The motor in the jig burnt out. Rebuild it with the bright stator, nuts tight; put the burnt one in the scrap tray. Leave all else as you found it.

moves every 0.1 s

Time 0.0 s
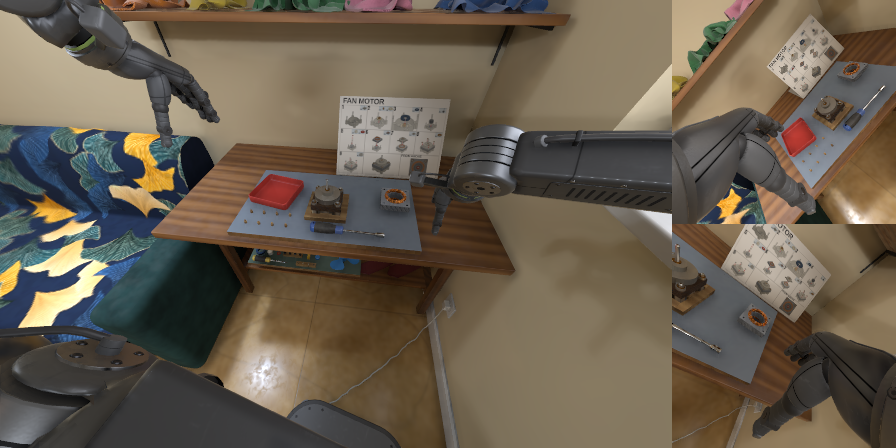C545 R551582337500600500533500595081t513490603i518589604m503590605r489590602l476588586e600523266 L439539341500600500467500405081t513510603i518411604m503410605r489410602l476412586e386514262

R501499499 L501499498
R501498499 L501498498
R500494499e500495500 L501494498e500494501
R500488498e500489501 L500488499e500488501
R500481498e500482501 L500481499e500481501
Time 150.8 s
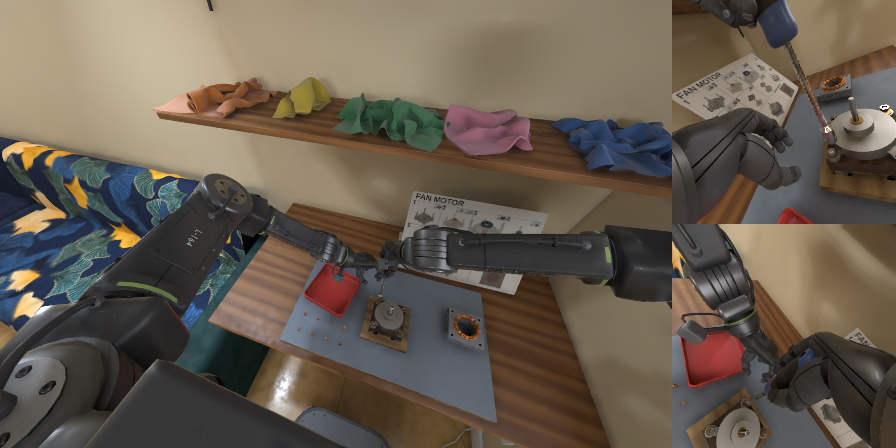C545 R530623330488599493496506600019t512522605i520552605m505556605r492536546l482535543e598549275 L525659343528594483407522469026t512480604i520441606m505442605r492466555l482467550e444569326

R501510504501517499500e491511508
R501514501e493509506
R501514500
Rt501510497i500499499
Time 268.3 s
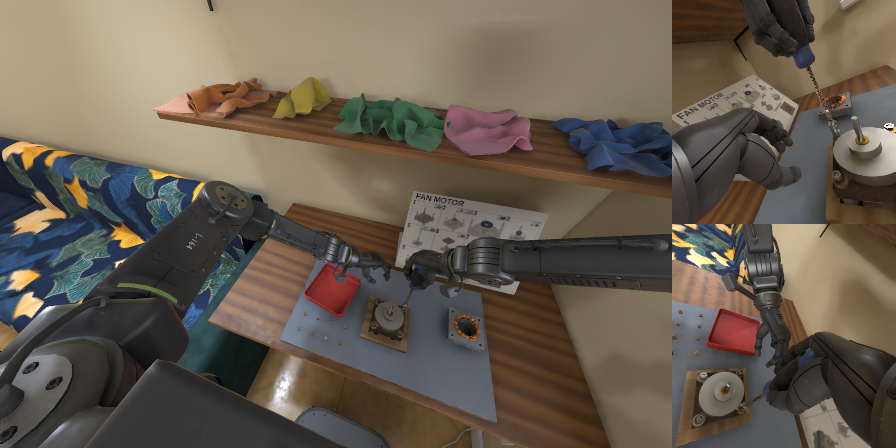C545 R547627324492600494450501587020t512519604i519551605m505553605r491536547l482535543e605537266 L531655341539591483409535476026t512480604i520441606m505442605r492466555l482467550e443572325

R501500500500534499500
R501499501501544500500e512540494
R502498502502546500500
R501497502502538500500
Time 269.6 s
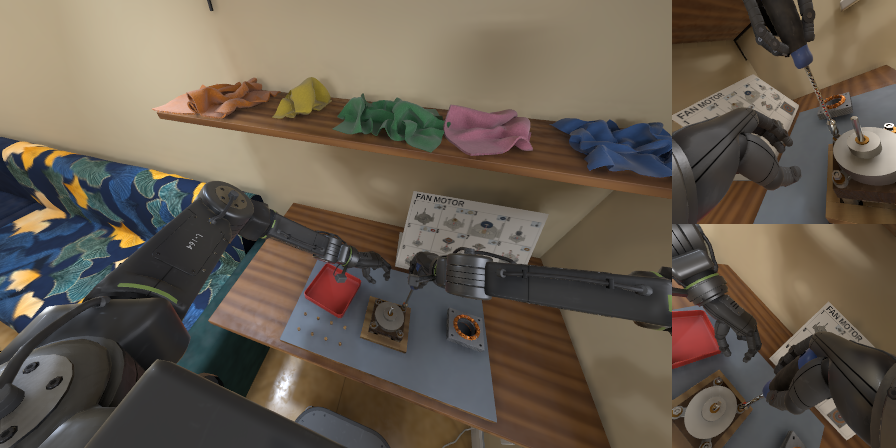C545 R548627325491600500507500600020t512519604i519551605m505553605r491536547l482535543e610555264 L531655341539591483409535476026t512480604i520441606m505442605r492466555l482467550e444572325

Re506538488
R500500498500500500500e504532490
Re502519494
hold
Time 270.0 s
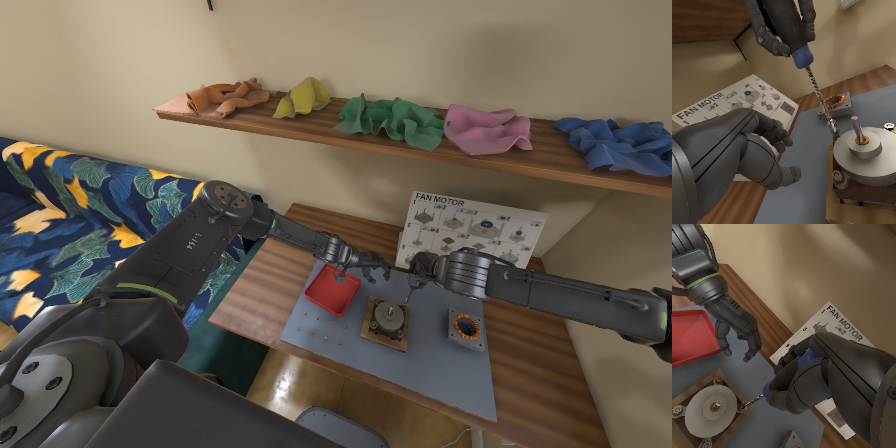C545 R548627325491600500507501600020t512519604i519551605m505553605r491536547l482535543e611565260 L531655341539591483409535476026t512480604i520441606m505442605r492466555l482467550e443572325

hold
Rt499512497
hold
hold
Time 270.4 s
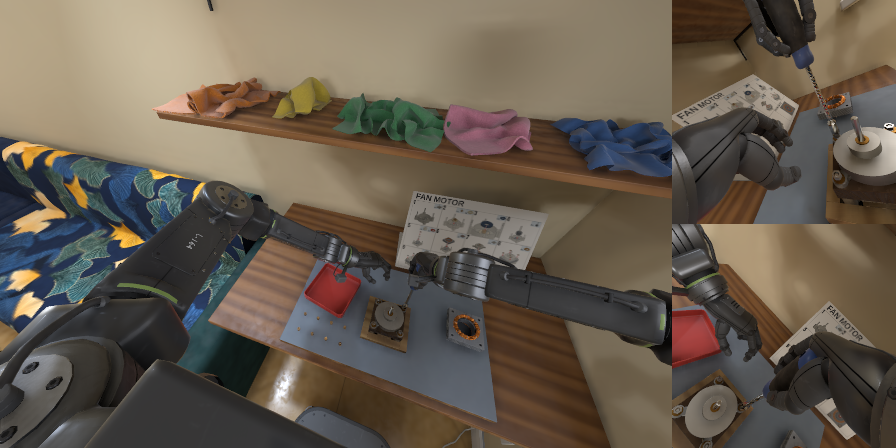C545 R548627325491600500507501600020t512519604i519551605m505553605r491536547l482535543e612565260 L531655341539591483409535476026t512480604i520441606m505442605r492466555l482467550e443572325

R499500500
R497501501
R497502501
R498503500500499500500
R499502499500493500500
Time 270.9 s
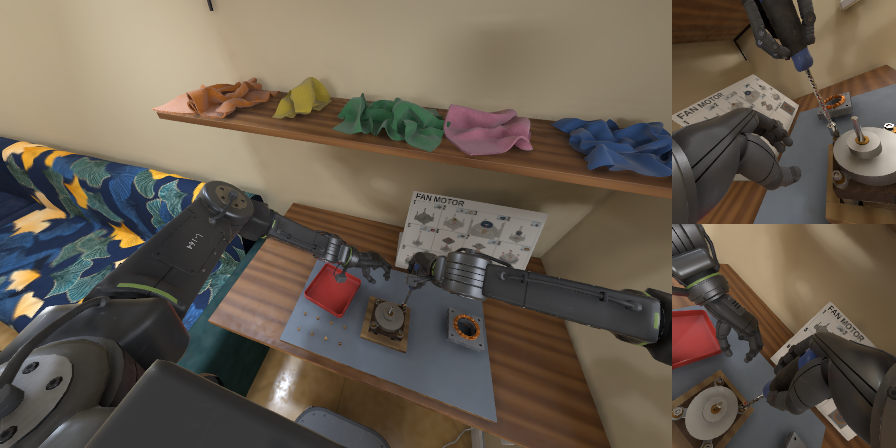C545 R547628325491600500507501600020t512519604i519551605m505553605r491536547l482535543e611566261 L531655341539591483409535476026t512480604i520441606m505442605r492466555l482467550e443572325

R499501498500482500500
R499501496499462500500
R499501494499444500500e505469497
R500501495500438501500e500462504 Le502499500
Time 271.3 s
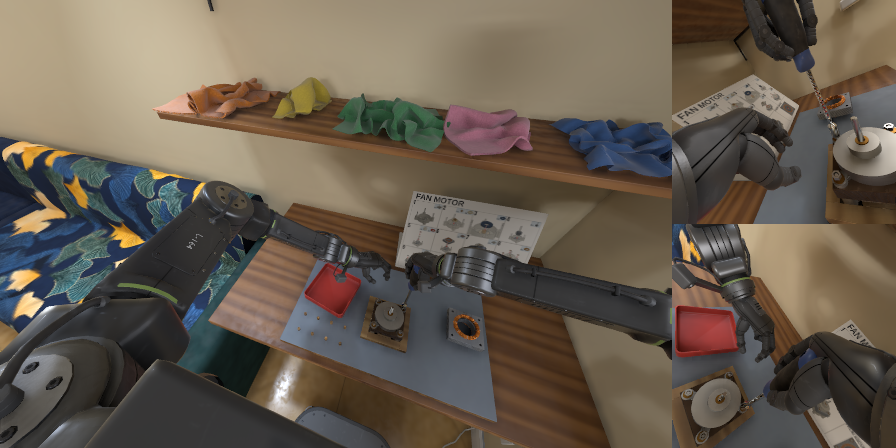C545 R547629325492600495473502596020t512520604i519552605m505554605r491536547l482535543e613562259 L531655341539591483409535476026t512480604i520441606m505442605r492466555l482467550e444573326

R502500497501441501500
R502500500501446501500
R501500500500442501500
R500500497500434502500e485528518
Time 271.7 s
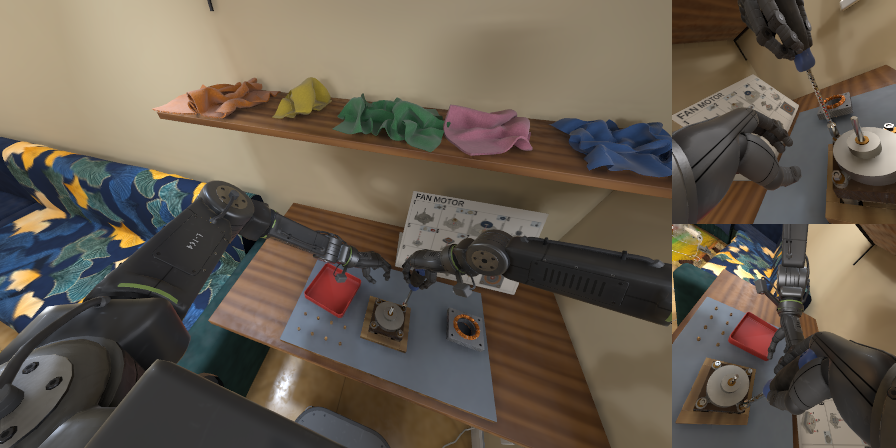C545 R548628324498600492420503561020t512520604i519552605m505554605r491536547l482535543e612557261 L531655341539591483409535476026t512480604i520441606m505442605r492466555l482467550e444572325

R500500495499426502500
R500500495499423503500
R500498497499430503500e461508539
R500497497499441502500e460494539
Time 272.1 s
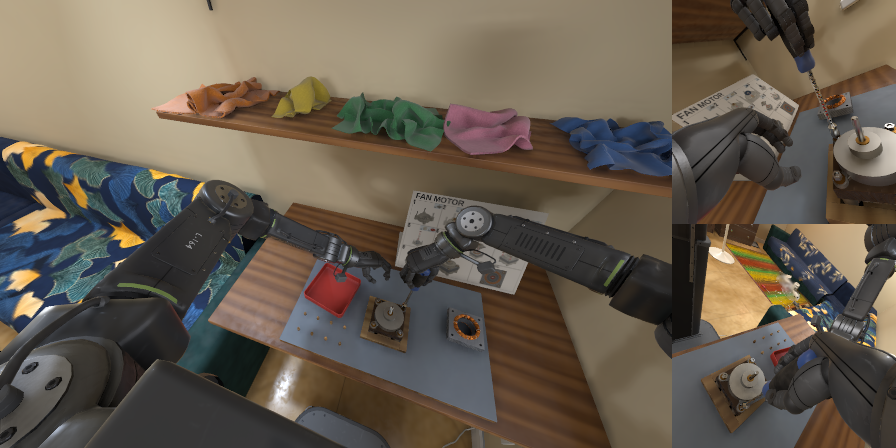C545 R548629323503600492401502484019t515520604i519551604m504553605r491536547l482535543e603564270 L531655341539591483409535476026t512480604i520441606m505442605r492466555l482467550e443572325

R499497497499459501500e469486528
R499498497t492511497i500498499
hold
hold
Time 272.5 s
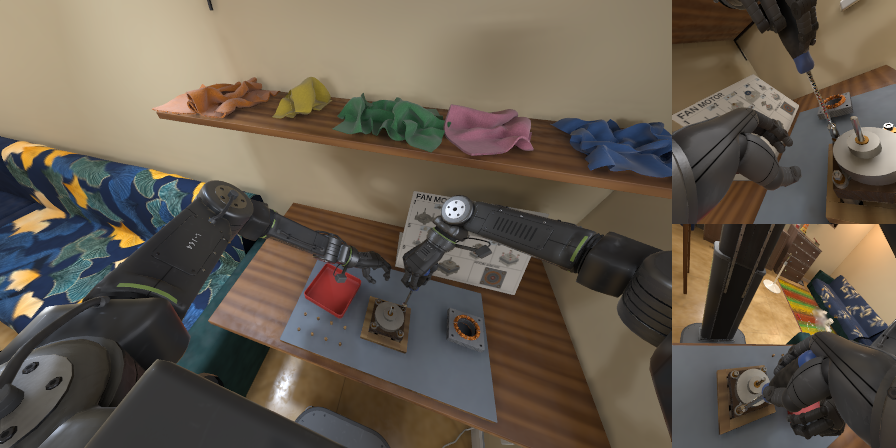C545 R549629322504600492412500453017t518521604i519549604m504553605r491535547l482535543e597561276 L531655341539591483409535476026t512480604i520441606m505442605r492466555l482467550e444572325

hold
hold
R499496498500501499500t490510497m501491496
R499494498500506499500
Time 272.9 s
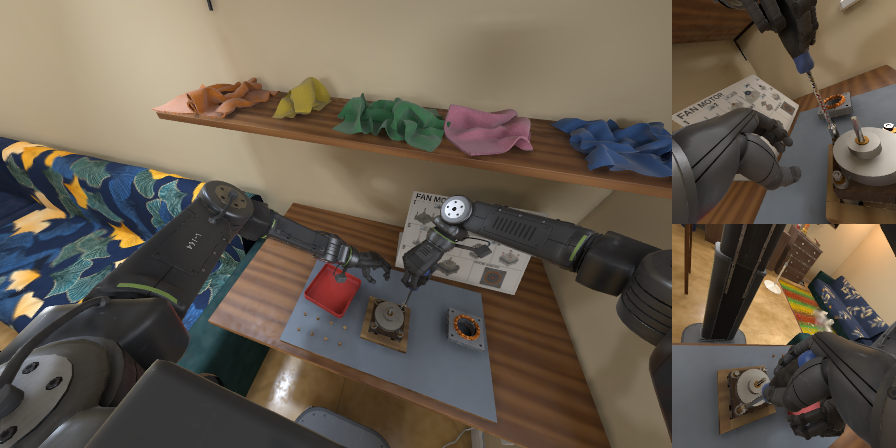C545 R548629322505600492412500453017t518521604i519549604m505553605r491535547l481535543e596561276 L531655341539591483409535476026t512480604i520441606m505442605r492466555l482467550e443572325

R499494498500514500500
R499493498500524500500
R498494499500540500500e522491481
R498497500500557499500t492512497i500501501m499492497e530486471
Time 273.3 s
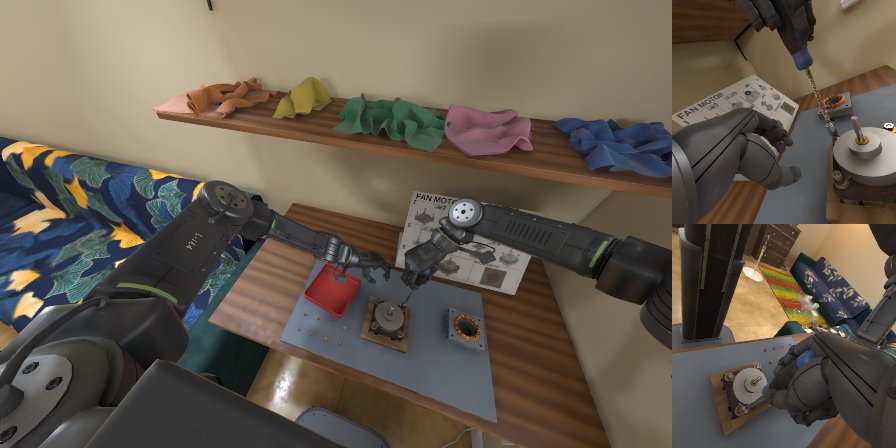C545 R548627322503600491403501476019t514519604i519549603m506553605r491536547l482535543e601559273 L531655341539591483409535476026t512480604i520441606m505442605r492466555l482467550e443572325

R498499501500568500500i500500501e529477470 Le503501500
R497499502501571501500
R497497501501556502500
R497497499501537503500
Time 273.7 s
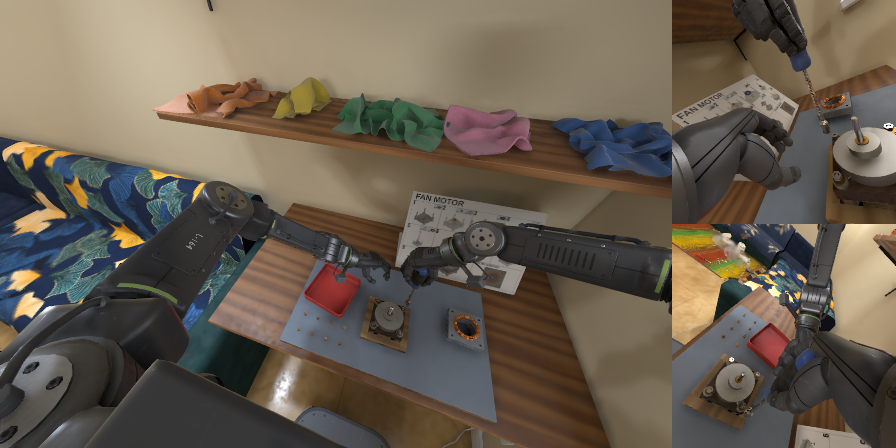C545 R547628324498600491412503547020t511519604i519549604m506553606r491536547l482535543e608550265 L531655341539591483409535476026t512480604i520441606m505442605r492466555l482467550e443573325

R498497499501522502500e497477500
R499499500501516501500
R499499500501513500500t498512497i500500499r500500499
R499499499500513500500
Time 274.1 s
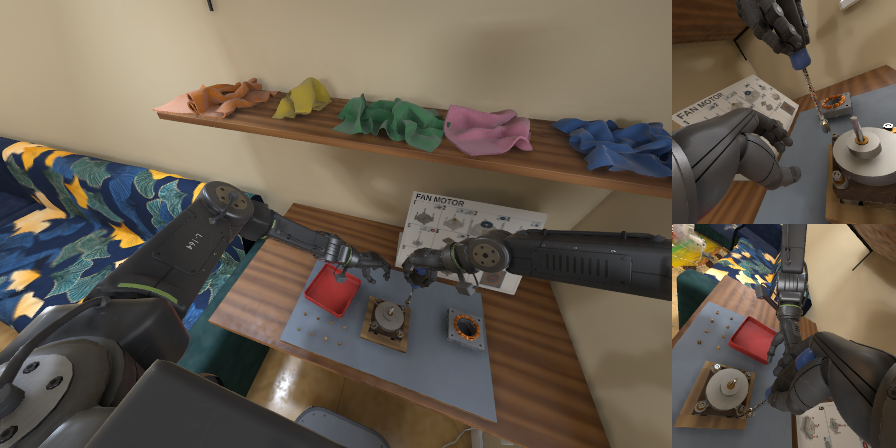C545 R547627324494600493425500566019t510519604i519549604m506553606r491536547l482535543e607542265 L531655341539591483409535476026t512480604i520441606m505442605r492466555l482467550e443573325

R499499499500512500500
R499499499500513500500t499512497
R499499498500512499500e476472513
R499499499500512499500e487485507
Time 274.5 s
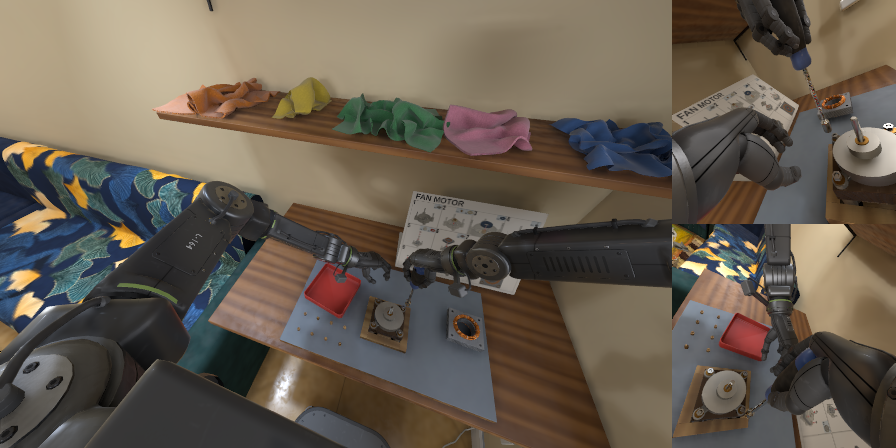C545 R547627324493600494435500576019t510519604i519549603m506553606r491537547l482535543e601532269 L531655341539591483409535476026t512480604i520441606m505442605r492466555l482467550e443573325

R498499498499512500500e507509496
R498500498499518500500t500512497
R500501499500535500500
R502499502501551499500e525559486
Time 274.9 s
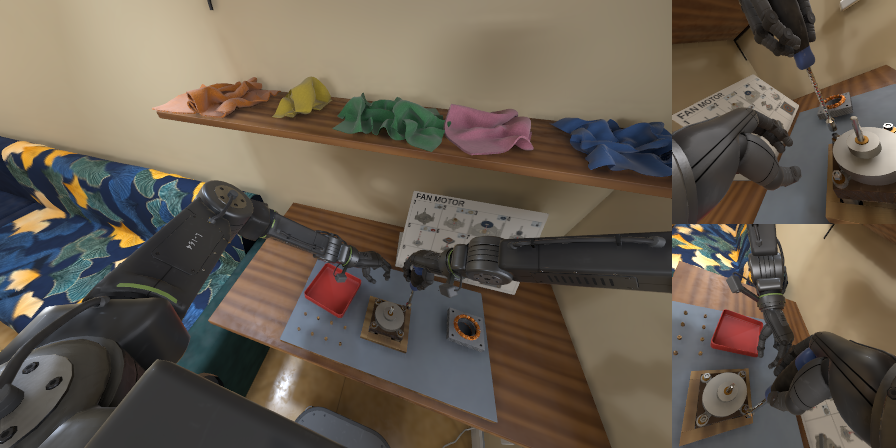C545 R546627323492599492451503587019t511519604i519549603m506553606r491537547l482535543e606539265 L531655341539591483409535476026t512480604i520441606m505442605r492466555l482467550e443572325

R504496505503555500500
R503495505504548500500
R501498503503531500500
R499502501
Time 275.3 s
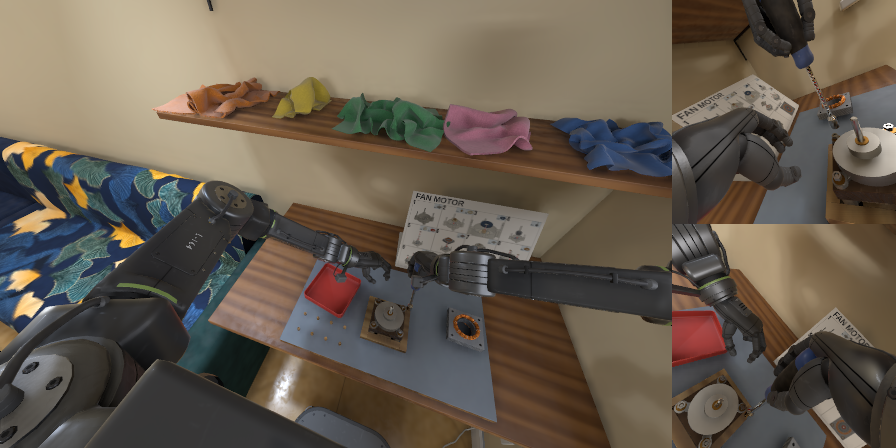C545 R547627325490600500503501600019t511519604i519549603m506553606r491537547l482535543e609552264 L531655341539591483409535476026t512480604i520441606m505442605r492466555l482467550e443572325

R499504499t501512497
R500504499500499500500
R500503498500492500500
R499501497500480500500e504491495
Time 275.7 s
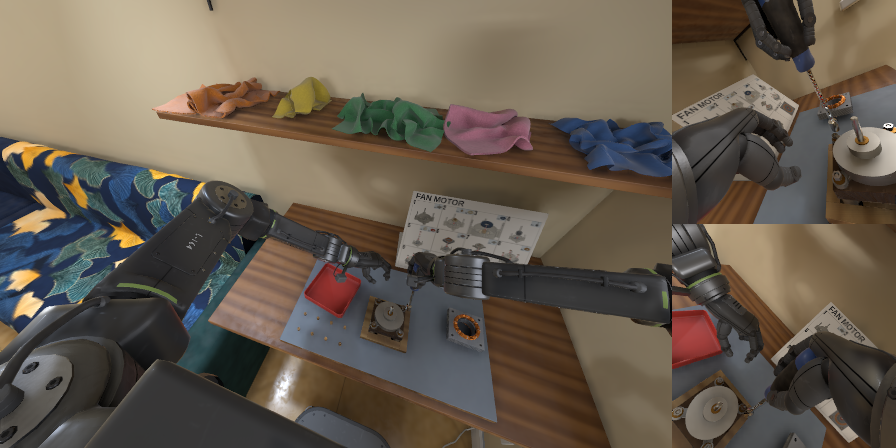C545 R547628325490600500505500600019t512519604i519549603m506553606r491537547l482535543e609554265 L531655341539591483409535476026t512480604i520441606m505442605r492466555l482467550e443572325

R498501496499460499500
R498500495499445500500e490454505
R499499496500449501500e481449512
R500496499502463502500e471447518
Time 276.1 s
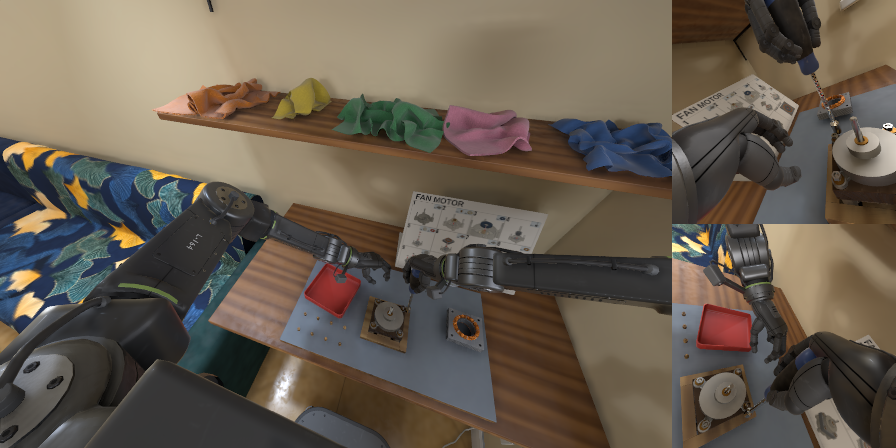C545 R546630324493600493457503590019t512519604i519549603m506553606r491537547l482535543e607544265 L531655341539591483409535476026t512480604i520441606m505442605r492466555l482467550e443573325

R502495502502476501500e476464515
R501496501502481500500e490488507
R500497500501483499500e508514496
R500498498500482500500
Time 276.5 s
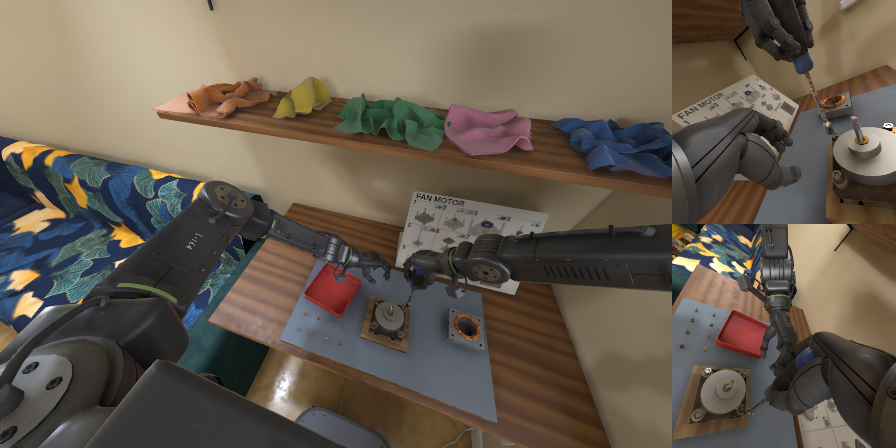C545 R547628324494600494436501576019t512519604i519549603m506553606r491537547l482535543e604536268 L531655341539590483409535476026t512480604i520441606m505442605r492466555l482467550e444572325

R500499496500482500500
R501499496500482501500
R500499496500476500500
R500500496500459500500e501543502
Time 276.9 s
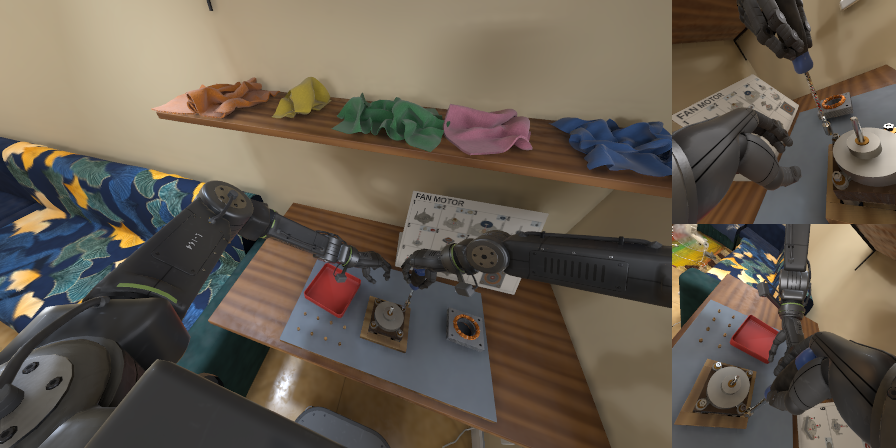C545 R547628324495600492421501561019t512519604i519549603m506553606r491537547l482535543e609548264 L531655341539591483409535476026t512480604i520441606m505442605r492466555l482467550e443572325

R501500496500441500500e490542513
R501499496500428501500e475536528
R501498496500425502500e466526534
R500498497500434502500e462514536
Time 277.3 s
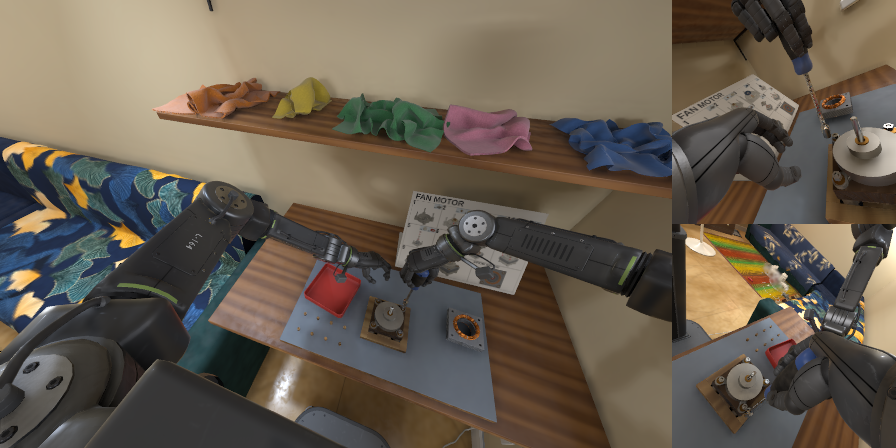C545 R548629323502600491400502496019t512519604i519549603m506553606r491537547l482535543e604560270 L531655341539591483409535476026t512480604i520441606m505442605r492466555l482467550e443572325

R500498498500448501500e465502531
R500498498500468500500
Rt501512497m499491496
hold
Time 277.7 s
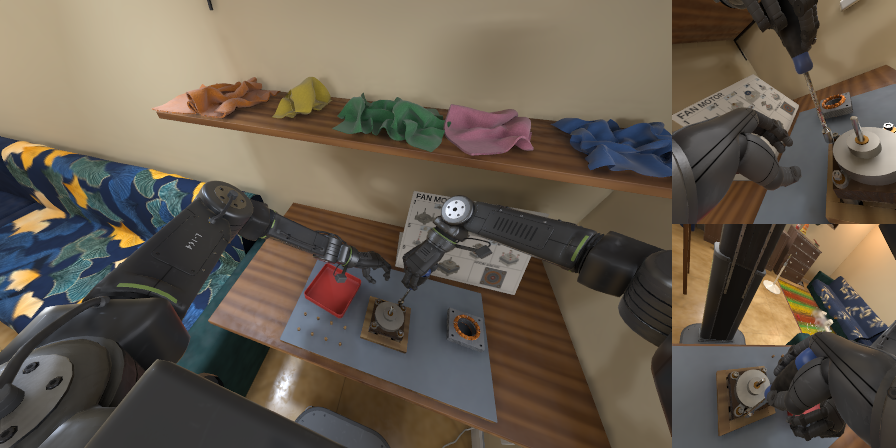C545 R548628322504600492412500452019t512519604i519549603m506553606r491537547l482535543e597561277 L531655341539591483409535476026t512480604i520441606m505442605r492466555l482467550e443572325

R501499499
hold
hold
R500495499e498495502
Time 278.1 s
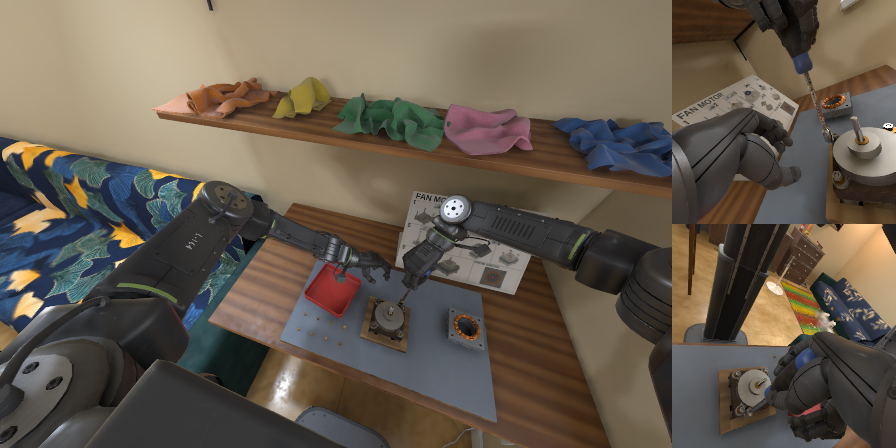C545 R548628322505600492413500451019t513520604i519549603m505553606r491537547l482535543e596560277 L531655341539591483409535476026t512480604i520441606m505442605r492466555l482467550e443572325

R500490499e498489502
R500483499e498484503
R500479500500503500500e500484501
R500481505500511500500e503488498
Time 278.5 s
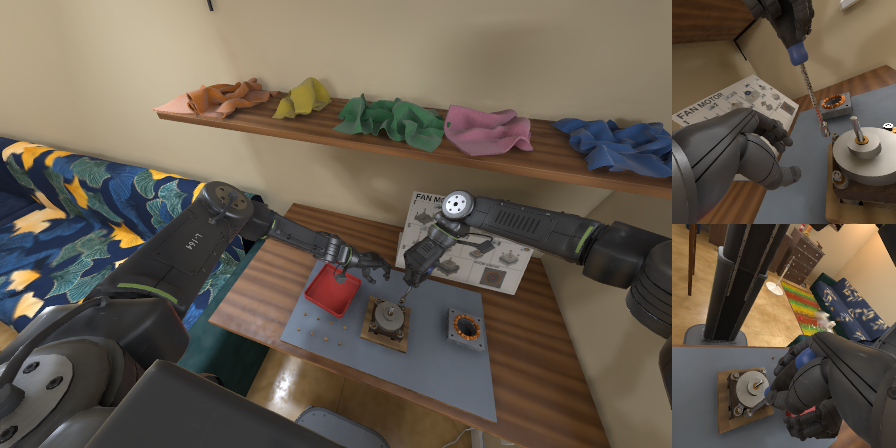C545 R549625323505600493413501451019t513520604i519549603m505553606r491537547l482535543e596556277 L531655341539591483409535476026t512480604i520441606m505442605r492466555l482467550e443573325

R501488511500523500500
R502495518500536500500
R503499524500548500500
R504500527500555500500
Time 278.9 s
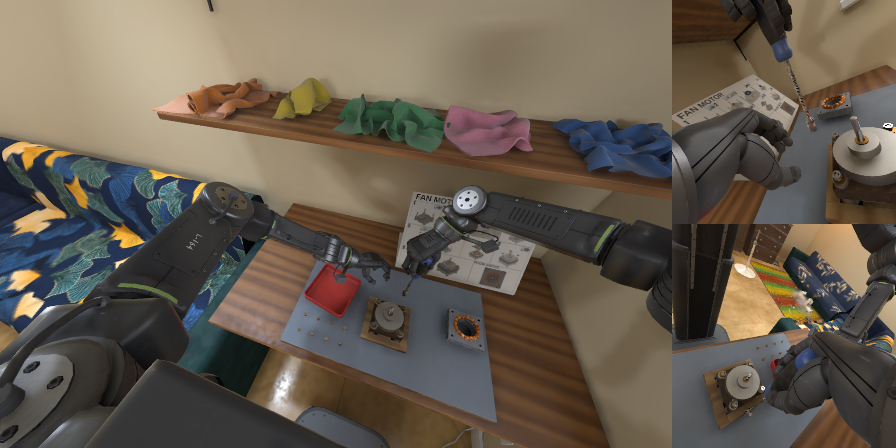C545 R549622328503600491402501483019t513520604i519549603m505553606r491537547l482535543e599555275 L531655341539591483409535476026t512480604i520441606m505442605r492466555l482467550e443573325

R504501529501560500500e514491487
R504500530501561500500e509483491
R504500531501562500500e502472495
R504500531501562500500e493467502
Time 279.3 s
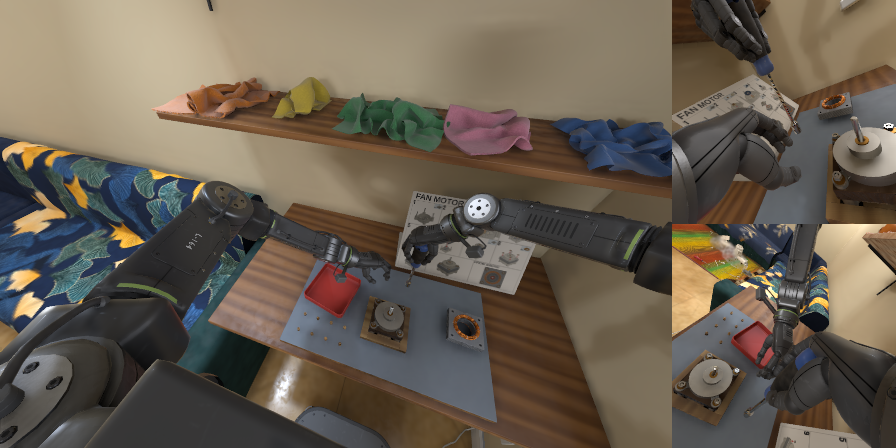C545 R550623338497599490412502548019t513520604i519549603m505553606r491537547l482535543e602550271 L531655341539591483409535476026t512480604i520441606m505442605r492466555l482467550e443572325

R503500531502562500500e478458512
R501499526502554501500e462449519
R501498521503543501500e452450522
R501497515502533501500e458464518
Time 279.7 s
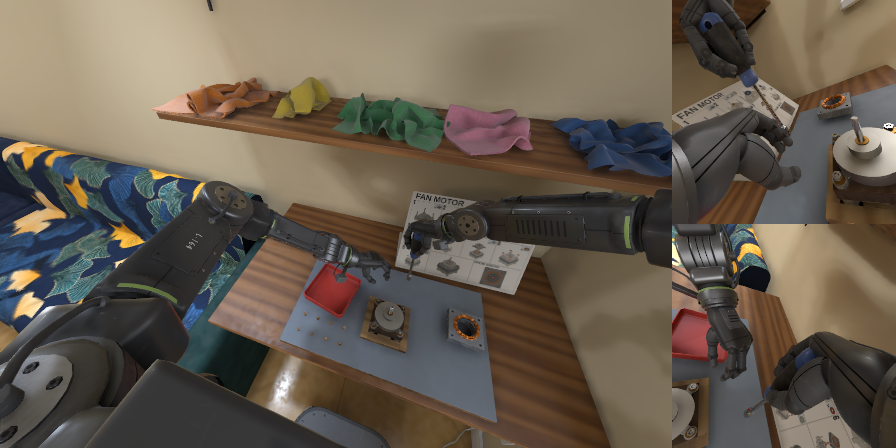C545 R551623347492600494457502590019t513520604i519549603m505553606r491537547l482535543e593535276 L531655341539591483409535476026t512480604i520441606m505442605r492466555l482467550e443572325

R502498513501528500500e470481513
R501499512501528500500e489502508
R502500517501536499500e504524506
R502501522502544499500e508539507
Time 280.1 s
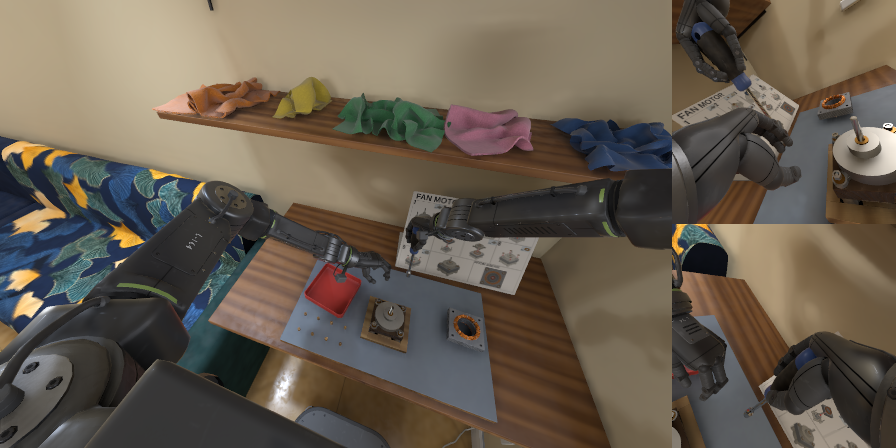C545 R551623352491600497488502599019t513520604i519549603m505553606r491537547l482535543e588532279 L531655341539590483409535476026t512480604i520441606m505442605r492466555l482467550e444572325

R503507522502542500500e505545509
R503517517502533500500e499547511
R502533509501520500500e499550508
R501544503e497549507
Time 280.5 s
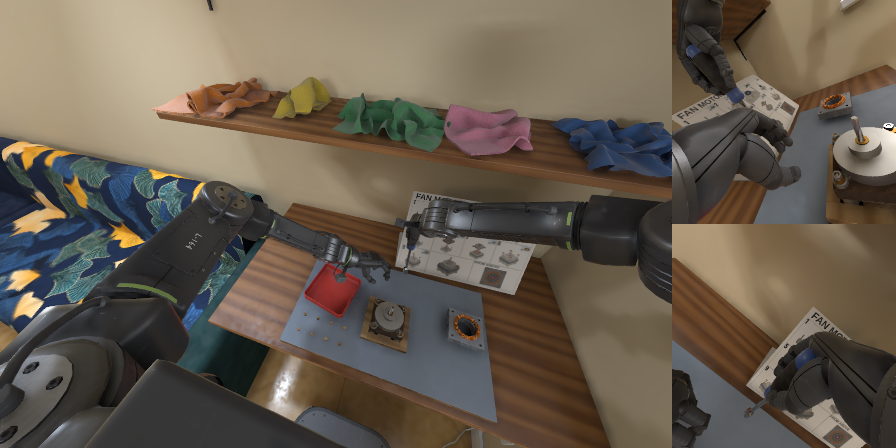C545 R552628358490600502528501596019t513520604i519549603m505553606r491537547l482535543e589546281 L531655341539591483409535476026t512480604i520441606m505442605r492466555l482467550e443572325

R501545499
R500539498
R500529498
R499520498
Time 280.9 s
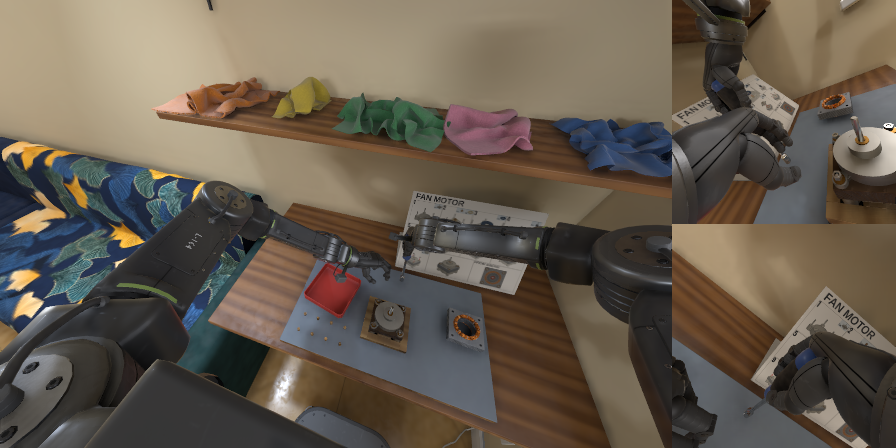C545 R552641359490600502531501595019t513520604i519549603m505553606r491537547l482535543e588558283 L531655341539591483409535476026t512480604i520441606m505442605r492466555l482467550e443572325

R500511498
R500505498
hold
R500500498500501500500
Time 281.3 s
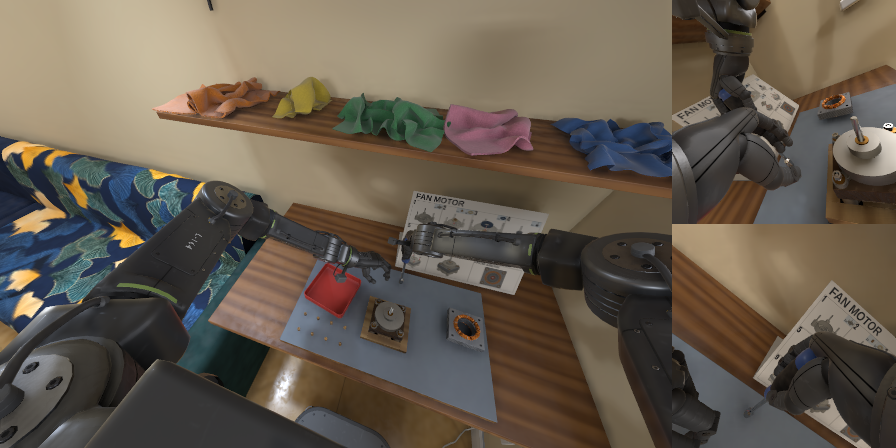C545 R552644359491600502531501595019t513520604i519549603m505553606r491537547l482535543e587560283 L531655341539591483409535476026t512480604i520441606m505442605r492466555l482467550e443572325

hold
hold
hold
Rt500506499m500495498
Rt500499500m500499500
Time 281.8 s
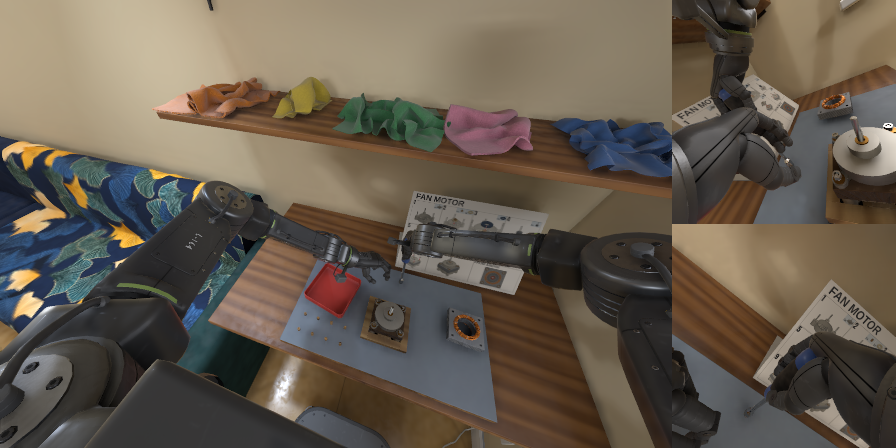C545 R552644359491600502532501595019t513519604i519549603m506553606r491537547l482535543e587561283 L531655341539591483409535476026t512480604i520441606m505442605r492466555l482467550e443572325

Ri500501500m500501500
Rt500499500i500502500m500502500
Rt500498500i500503501m500502500
Rt500498500i500504501m500503500
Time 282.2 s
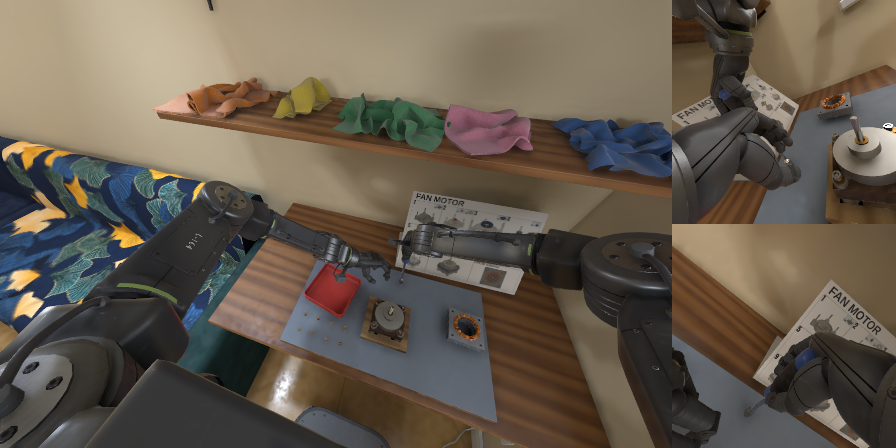C545 R552644359491600502532501595024t513517604i519551604m506556606r491537547l482535543e587560283 L531655341539591483409535476026t512480604i520441606m505442605r492466555l482467550e443572325

Rt500492499i500511501m500511499r500498502l500499503
Rt500491500i501512501r500499504
Rt500492500i501511501r500498507l501498505
Rt500495500r500499503l500500503
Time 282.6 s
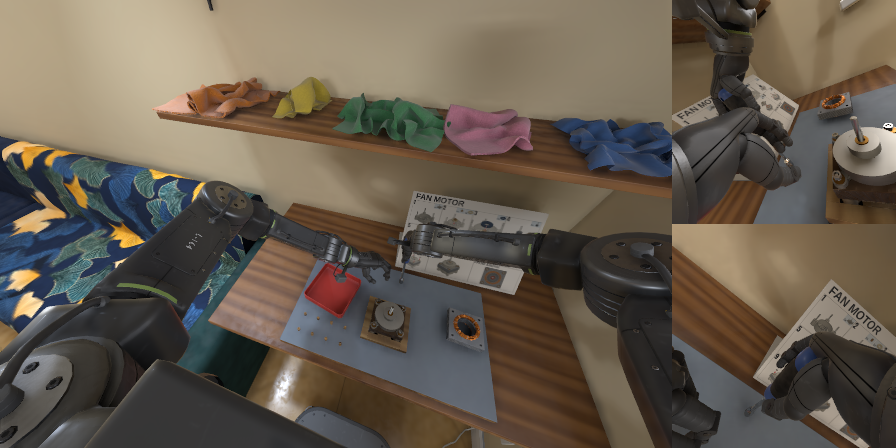C545 R552644359491600502532501595044t513508604i520564605m506566605r491535552l482533547e587561283 L531655341539591483409535476026t512480604i520441606m505442605r492466555l482467550e443572325

Rt500501500i500503500r500500502l500500503
Rr500500503l500500501
Rt500503500l500500501
Rr500500503l501500501
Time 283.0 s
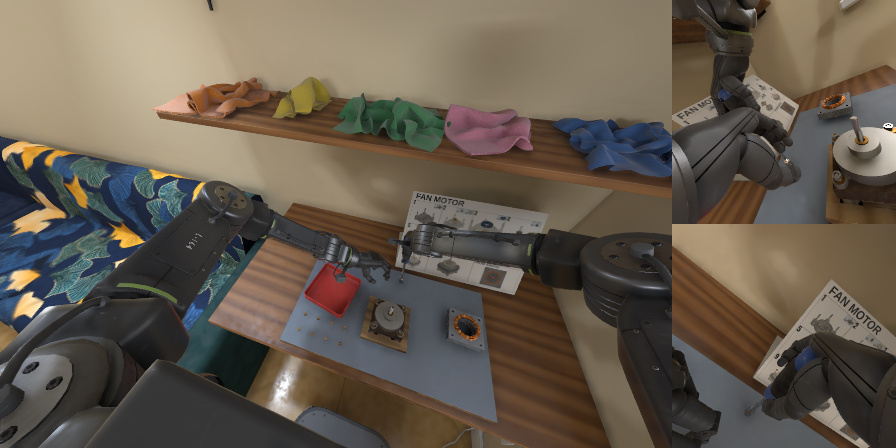C545 R552644359491600502532501595044t513510604i520565605m506566605r491534555l481534548e587561283 L531655341539591483409535476026t512480604i520441606m505442605r492466555l482467550e443572325

R501493498500500498500r500499503
R502482497499500496500
R502472497499500494500l500499501
R500465497498500493500t500502500r500500499e497473502 Le502500500
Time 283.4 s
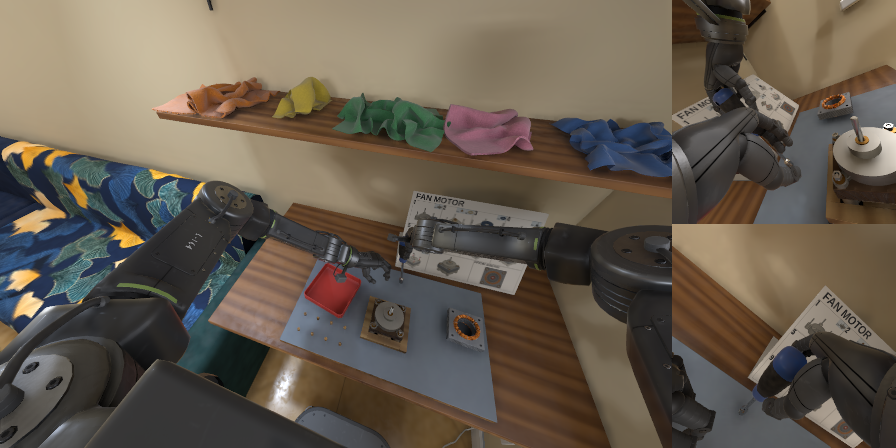C545 R553639358495600501532500595043t513510604i520565605m506566605r491533557l482533550e588557283 L531655341539591483409535476026t512480604i520441606m505442605r492466555l482467550e443572325

R499470497498500493500
R499480498t500502500
hold
hold
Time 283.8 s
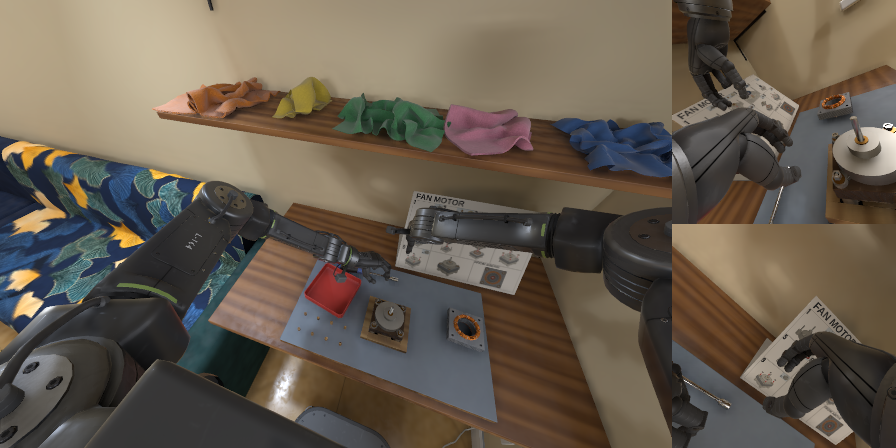C545 R553633358500600500532500595042t513512604i520565605m506566605r491533556l482533550e587551283 L531655341539591483409535476026t512480604i520441606m505442605r492466555l482467550e443572325

hold
hold
Rt500505500i500495500m500495500
hold
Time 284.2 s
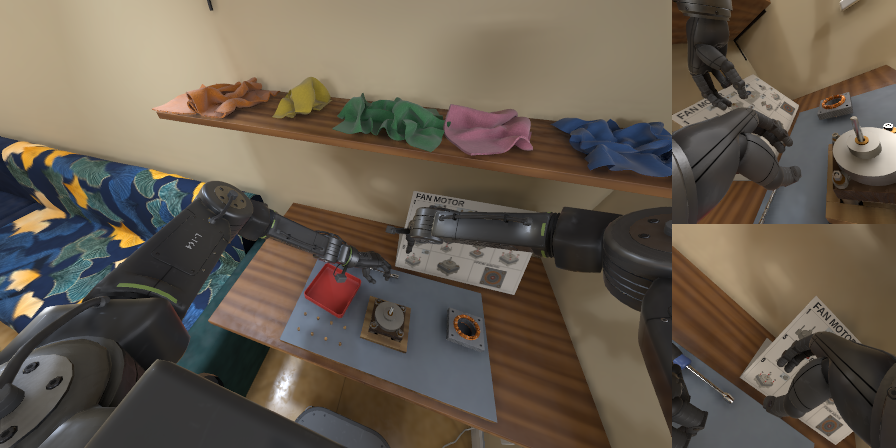C545 R553633358500600500532500595037t513514604i520563605m506564605r491533556l482533550e586551283 L531655341539591483409535476026t512480604i520441606m505442605r492466555l482467550e443572325

Rm500495500
Rt500504500i500496500m500495500
Rt500504500i500496500m500495500
Ri500496500m500495500
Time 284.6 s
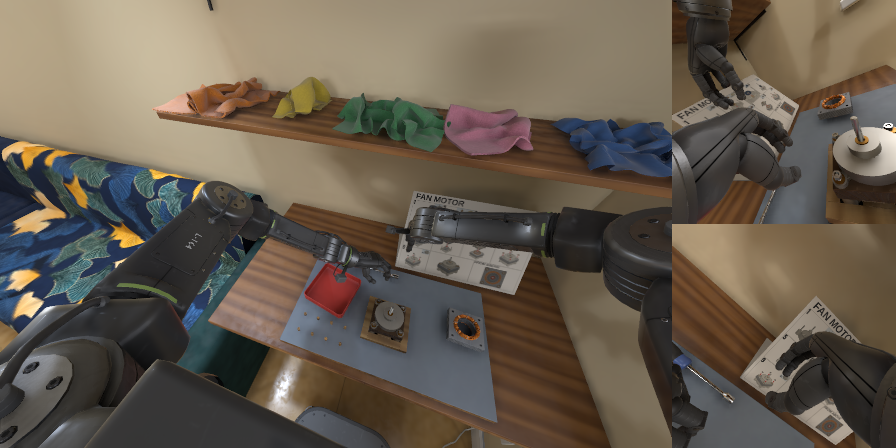C545 R553633358500600500532500595027t513519604i520558605m506558605r491533556l482533550e586551283 L531655341539591483409535476026t512480604i520441606m505442605r492466555l482467550e443572325

Rt500504500i500496500m500495500
Ri500496500m500495500
Rt500504500i500496500m500495500
Rt500504500i500496500m500495500
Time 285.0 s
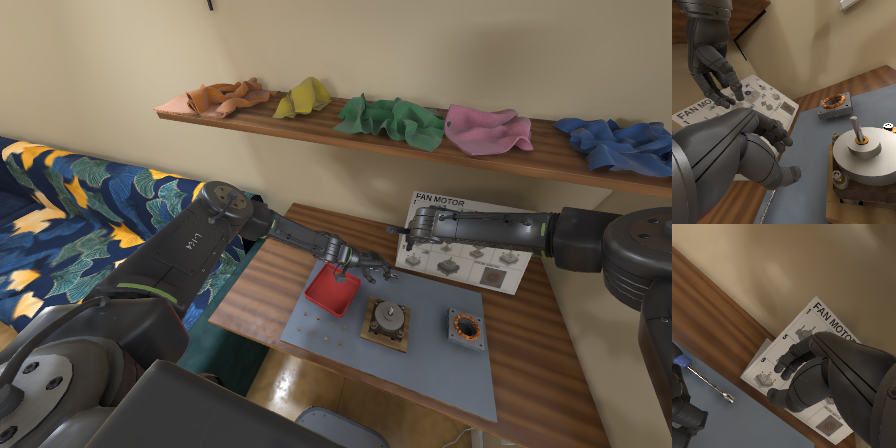C545 R553633358500600500532500595018t513523604i520553605m506552605r491533556l482533550e587551283 L531655341539591483409535476026t512480604i520441606m505442605r492466555l482467550e443572325

Rt500504500i500496500m500495500
Rt499504500i500496500m500495500
Rt499504500i500496500m500495500
Rt500504500i500495500m500495500
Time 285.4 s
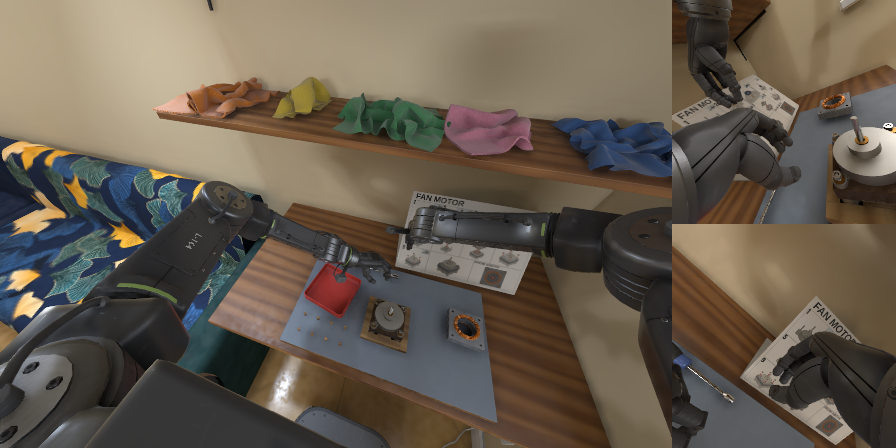C545 R553633358500600500532500595008t512527604i520549605m506546605r491533556l482533550e586551283 L531655341539591483409535476026t512480604i520441606m505442605r492466555l482467550e443572325

Rt500504500i500495500m500495500
Rt500504500i500495500
Rt500504500i500495500
Rt500504500
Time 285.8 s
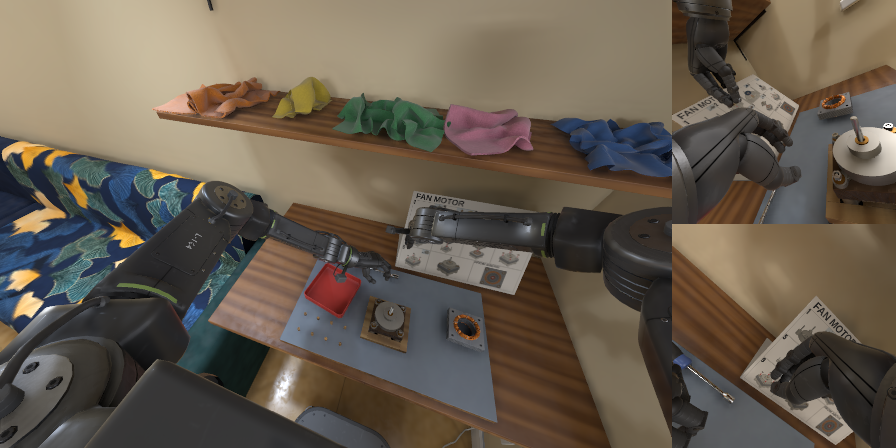C545 R553633358500600500532500595000t513532604i520543606m506542605r491533556l482533550e586551283 L531655341539591483409535476026t512480604i520441606m505442605r492466555l482467550e443572325

Rt500504500
Rt500505500
Rt500503499i499498499m499498499r500500499
Rt500505498i499497499m499497499r500500498l501500498
Rt500504498r500500497
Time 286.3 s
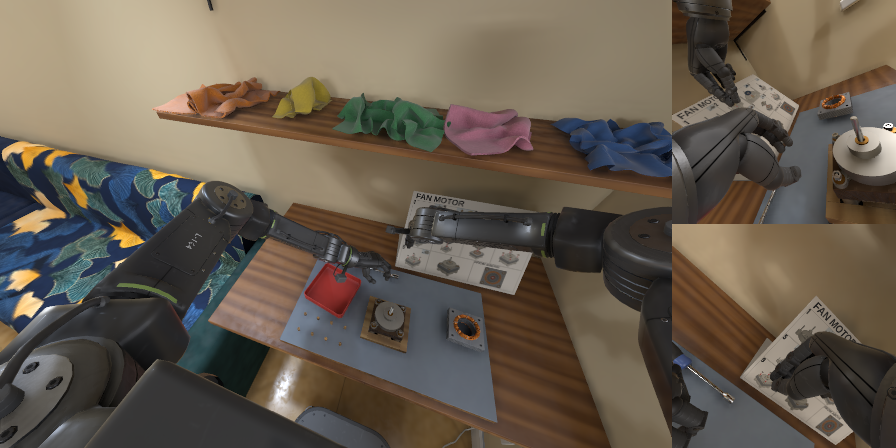C545 R553633358500600500532500595000t512534604i520542605m505542605r491533555l482533550e586551283 L531655341539591483409535476026t512480604i520441606m505442605r492466555l482467550e443572325

hold
R500499497l500500499 L501499497t500503500i500497500m500497500
R503500490501499500500t500499500i500504501m501504500 L503496490501498504500t500508500i500492500m500491500
R507502481501498500500t500489500i502513501m501514500r500500501l500500501 L507492480503497509500t500514500i500487500m500486500
